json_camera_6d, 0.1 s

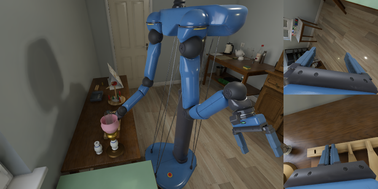R -302 287 1230, -65 69 33, -8 -50 86, 7. L 416 198 494, 28 94 -18, -37 28 88, 94. Base. Camera 1668, -5 -86 -50
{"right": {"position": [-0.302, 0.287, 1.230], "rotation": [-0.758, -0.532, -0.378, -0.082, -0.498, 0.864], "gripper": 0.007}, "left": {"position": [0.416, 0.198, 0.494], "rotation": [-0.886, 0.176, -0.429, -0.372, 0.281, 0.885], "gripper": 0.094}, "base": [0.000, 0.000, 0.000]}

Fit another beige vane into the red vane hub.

{"right": {"position": [-0.301, 0.287, 1.231], "rotation": [-0.759, -0.531, -0.378, -0.081, -0.498, 0.863], "gripper": 0.000}, "left": {"position": [0.416, 0.198, 0.494], "rotation": [-0.886, 0.176, -0.429, -0.372, 0.281, 0.885], "gripper": 0.094}, "base": [0.000, 0.000, 0.000]}
